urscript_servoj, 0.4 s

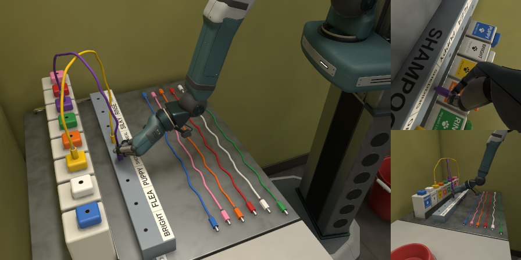R joints -15 66 95 -50 -72, 723 153 94, 80 -37 -46, 43 91 1, 0, tips 14 41 124, 16 55 126, 6 44 65. Torso joints 742. Base. Camera 636 862 726, -13 -76 -64, -99 16 1
servoj([-0.2674, 1.1559, 1.6639, -0.8724, -1.2612])
rq_move(255)
set_thumb([0.014, 0.041, 0.124])
set_index([0.016, 0.055, 0.126])
set_middle([0.006, 0.044, 0.065])
set_torso([0.742])
set_base([0.000, 0.000, 0.0000])

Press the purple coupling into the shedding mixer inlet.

servoj([-0.2658, 1.2061, 1.6244, -0.8733, -1.2619])
rq_move(254)
set_thumb([0.018, 0.065, 0.113])
set_index([0.021, 0.028, 0.113])
set_middle([0.006, 0.045, 0.063])
